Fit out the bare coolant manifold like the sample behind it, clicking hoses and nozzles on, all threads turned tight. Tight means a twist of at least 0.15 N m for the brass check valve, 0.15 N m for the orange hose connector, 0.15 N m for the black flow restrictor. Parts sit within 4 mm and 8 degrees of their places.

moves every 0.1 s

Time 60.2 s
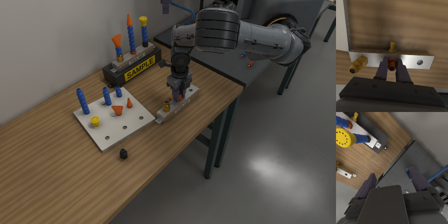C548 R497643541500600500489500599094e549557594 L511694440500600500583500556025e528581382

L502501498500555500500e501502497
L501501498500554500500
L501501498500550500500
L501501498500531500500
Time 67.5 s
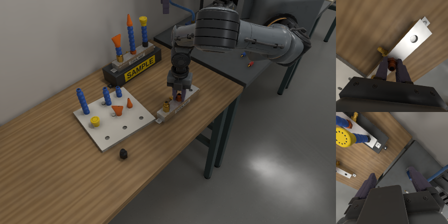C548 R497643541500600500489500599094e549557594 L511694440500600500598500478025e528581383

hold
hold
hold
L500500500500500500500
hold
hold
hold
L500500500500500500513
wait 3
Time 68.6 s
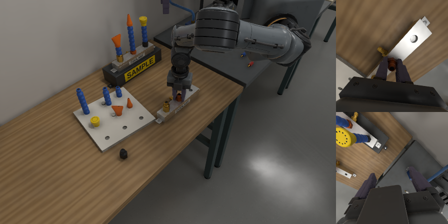C548 R497643540500600500489500599094e549557594 L511694440500600500598500478027e528581383

hold
hold
L500500499500493500500
L500500499500471500500
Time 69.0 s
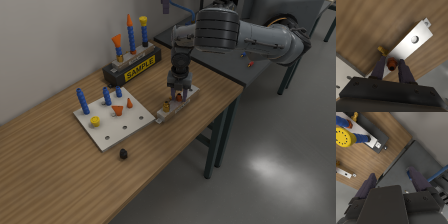C548 R497643541500600500489500599094e549557594 L511694440500600500599500489038e528581383

L501500499500453500500
L501500499500447500500e500507494
L500500500500446500500
L500500500500446500500e499507496
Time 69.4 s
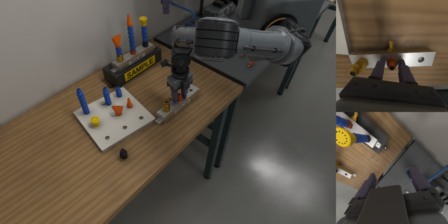C548 R497643540500600500489500599094e549557594 L511694440500600500576500565038e528585380

L500500500500446500500
L500501500500446500500
L500500500500446500500e500506496
L500500500500446500500
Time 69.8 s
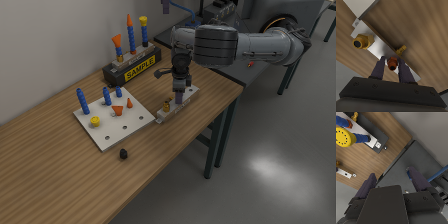C548 R497643540500600500489500599094e549557594 L511694440500600500503500600038e527588378

L500500500500446500500
L500500500500446500500e500505495
L500500500500446500500
L499500501500446500500
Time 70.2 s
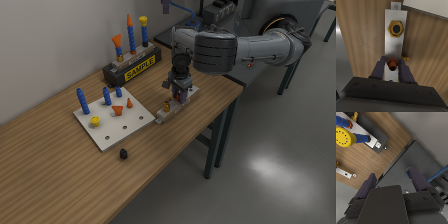C548 R497643540500600500489500599094e549557594 L511694440500600500435500576038e527591376

L500500500500446500500e500505496
L500500500500446500500
L500500500500446500500
L500500500500446500500e500505496
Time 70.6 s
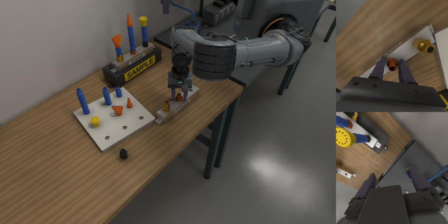C548 R497643540500600500489500599094e549557594 L511694440500600500400500492038e527595375

L500500500500446500500
L500500500500446500500
L500500500500453500476e499505499
L500501500500474500500
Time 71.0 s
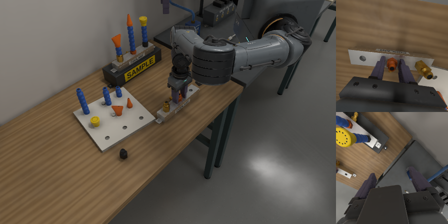C548 R497643540500600500489500599094e549557594 L511694440499600500431499428038e527597374

L500500500500492500500
L500500500
hold
hold
L500500500500507500500
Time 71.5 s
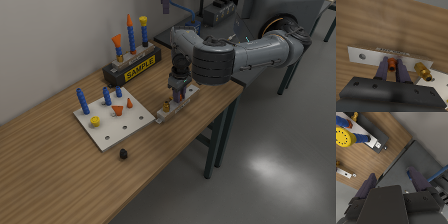C548 R497643541500600500489500599094e549557594 L511694440499600500433499426025e527597374

L500500500500528500500
L500500500500547500500e501493501
L500500500500553500500
L500500500500554500500
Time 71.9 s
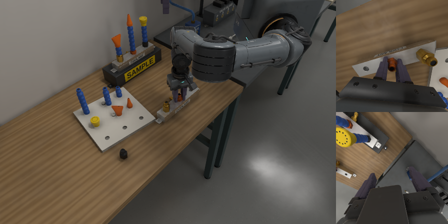C548 R497643540500600500489500599094e549557594 L511694440499600500403499477025e527595375

L501500500500554500500e501493503
L501500500500554500500
L501500500500554500500
L501500500500554500500e501492503
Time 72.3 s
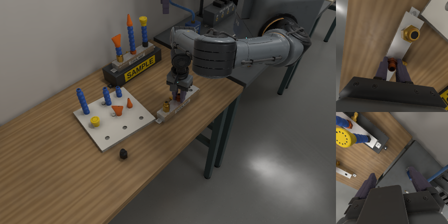C548 R497643541500600500489500599094e549557594 L511695440500600501418499557025e527593375

L501500500500554500500
L502500500499554500500
L502500500500554500500e500491505
L502500500500554500500
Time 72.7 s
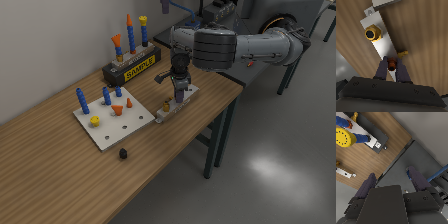C548 R497642541500600500489500599094e549557594 L511695440500600500477500597025e527589377

L502500499500554500500
L502500499500555500500e502491503
L502500499500555500500
L502500499500554500500
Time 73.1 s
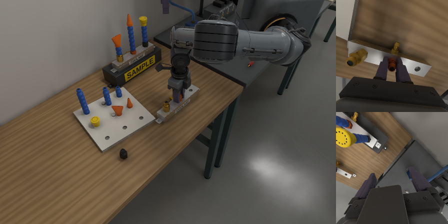C548 R497643541500600500489500599094e549557594 L511695440500600500557500582025e527586380

L502500498500554500500
L502500498500554500500e502490505
L501500498500554501500
L501500498500547500513
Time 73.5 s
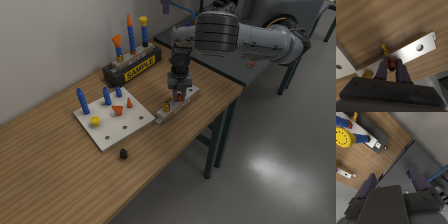C548 R497643541500600500489500599094e549557594 L511695440500600500600500502025e528582382

L501500498500526500500
hold
hold
L500500499500500500500
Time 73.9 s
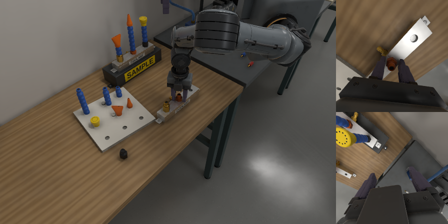C548 R497643540500600500489500599094e549557594 L511695440500600500598500479038e528582382

hold
L500500501500493500500
L500500500500474500500
L500500499500457500500e500504497
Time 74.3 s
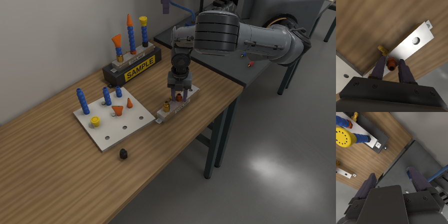C548 R497643541500600500489500599094e549557594 L511695440500600500600500497038e528583381

L500500500500450500500
L500500501500449500500
L500500500500449500500
L500500500500449500500e500505496
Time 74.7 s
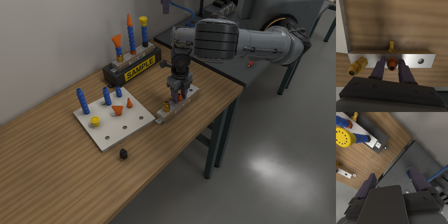C548 R497643541500600500489500599094e549557594 L511695440500600500573500568038e528586379

L500500500500449500500
L500500500500450500500
L500500500500450500500
L500500500500449500500e499505498
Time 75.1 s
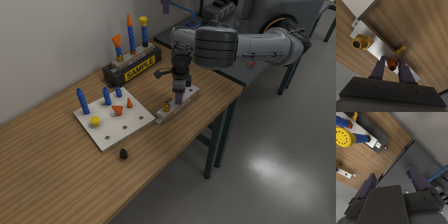C548 R497643540500600500489500599094e549557594 L511695440500600500514500599038e527589377

L500500500500449500500
L500500500500449499500
L500500500500450499500e499506499
L500500500500450500500
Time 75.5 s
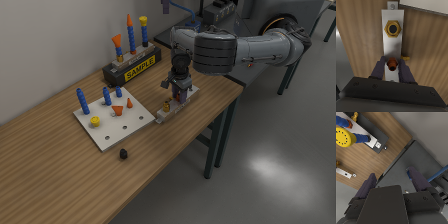C548 R497643540500600500489500599094e549557594 L511695440500600501439500580038e527592376

L500500500500449500500
L500500500500456500476e500505498
L500500500500475500500
hold
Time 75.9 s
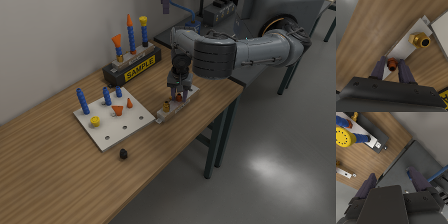C548 R497643540500600500489500599094e549557594 L511695440500600501402500521034e527594375

hold
hold
hold
L501500500500507500500
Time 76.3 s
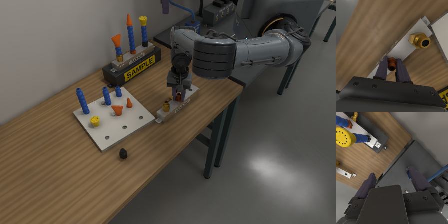C548 R497643541500600500489500599094e549557594 L511695440500600501403499522025e527594375

L501500500500526500500
L501500500500543500500e500494503
L501500500500550500500
L501500500500552500500
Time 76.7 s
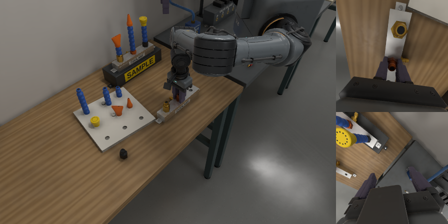C548 R497643540500600500489500599094e549557594 L511695440500600501436499576025e527592376

L501500500499552500500e500491504
L501500499500551500500
L501500499500551500500
L501500499499551501500e500491506
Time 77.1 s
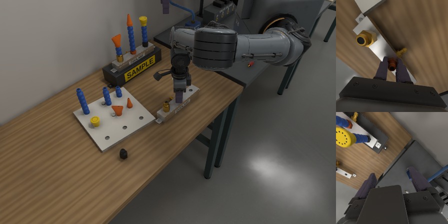C548 R497643541500600500489500599094e549557594 L511695440500600500509500600025e527589377

L501500499500551500500
L501500499500551500500
L501500499500551501500e501491505
L501500499500551500500
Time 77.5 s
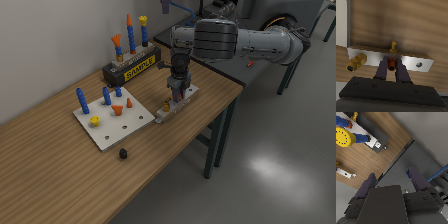C548 R497642541500600500489500599094e549557594 L511695440500600500577500564025e527586380

L501500499500551500500
L501500499500551501500e502492504
L501500499500551500500
L501500499500544500500
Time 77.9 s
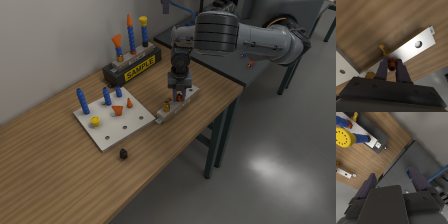C548 R497643541500600500489500599094e549557594 L511695440500600500600500501025e528582382

L501500499500525500500
hold
hold
L501500499500500500513
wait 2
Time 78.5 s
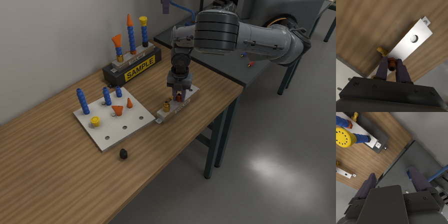C548 R497643541500600500489500599094e549557594 L511695440500600500598500478025e528582382

hold
hold
hold
L499500500500499500500
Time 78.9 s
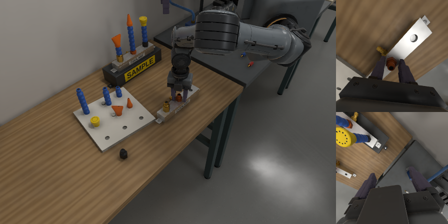C548 R497643540500600500489500599094e549557594 L511695440500600500598500479038e528582382

L500500500500484500500e500500500
L500500500500463500500
L500500500500452500500
L500500500500450500500e499507495
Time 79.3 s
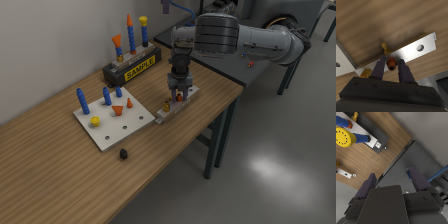C548 R497643540500600500489500599094e549557594 L511695440500600500597500526038e528584381

L500500500500450500500
L500500500500449500500
L500501500500449500500e500506496
L500500500500450500500
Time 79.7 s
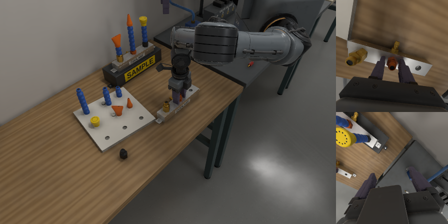C548 R497643540500600500489500599094e549557594 L511695440500600500559500581038e527587379

L500500500500449500500
L500500500500449500500e499506497
L500500500500449500500
L500500500500450500500
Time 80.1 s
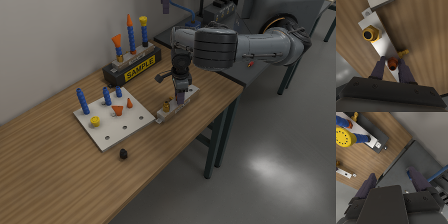C548 R497643540500600500489500599094e549557594 L511695440500600501474500597038e527590377

L500500500500450500500e500506498
L499500501500449500500
L500500500500449499500
L500500500500450499476e499505498
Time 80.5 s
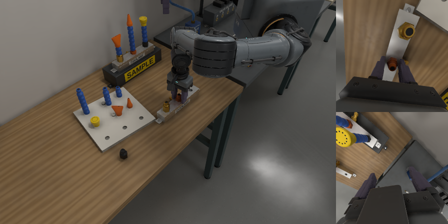C548 R497643541500600500489500599094e549557594 L511695440500600500419500558038e527593375

L500500500500465500500
L500500500500486500500
hold
L501500500500501500500
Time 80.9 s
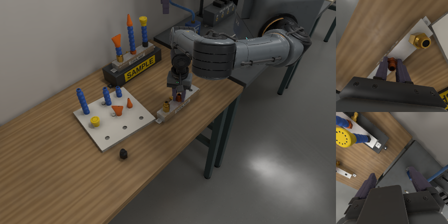C548 R497643541500600500489500599094e549557594 L511695440500600501402500521025e527594375

L501500500500516500500
L501500500500537500500
L501500500500548500500e501493502
L501500500500550500500
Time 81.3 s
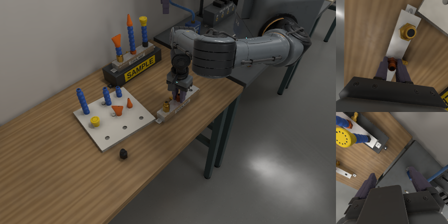C548 R497643540500600500489500599094e549557594 L511695440500600501422500563025e527592376

L501500500500550500500
L501500499500550500500e500493505
L501500499500550500500
L501500499500550500500e501491505
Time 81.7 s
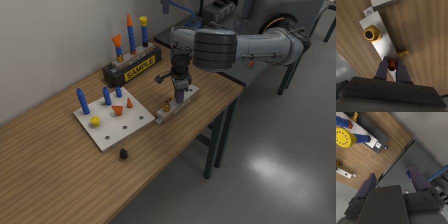C548 R497642541500600500489500599094e549557594 L511695440501600500488500599025e527590377

L501500499500550501500
L501500499500550501500
L501501499500551500500e500492504
L501501499500551500500
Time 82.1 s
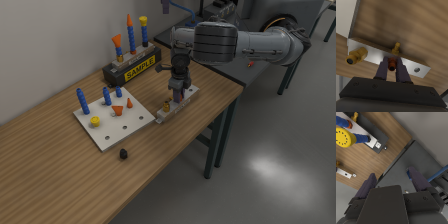C548 R497642541500600500489500599094e549557594 L511695440501600500561500579025e527586380

L501501499500550500500
L501501499500549500500
L501500499500540500500e502493503
L501500499500527500500
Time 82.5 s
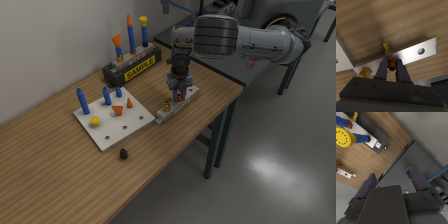C548 R497643541500600500489500599094e549557594 L511695440500600500598500520025e527583381

L501500499500520500500
L501500499500518500500
L501500499500518500500
L501500499500519500500
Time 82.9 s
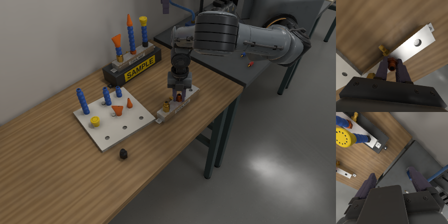C548 R497643541500600500489500599094e549557594 L511695440500600500600500494025e528582382

L501500499500519500500e501495502
L501500499500518500500
L501500499500515500500
L500500500500495500500
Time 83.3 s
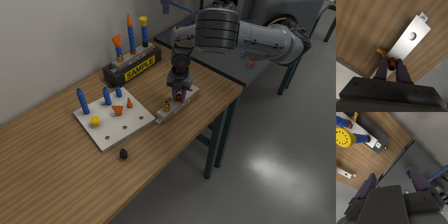C548 R497643540500600500489500599094e549557594 L511695440500600500595500468026e528581383

hold
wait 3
L501500500500500500519
hold
hold
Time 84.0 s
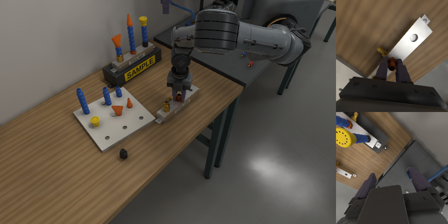C548 R497643540500600500489500599094e549557594 L511695440500600500597500476025e528582382

hold
hold
hold
L499496500
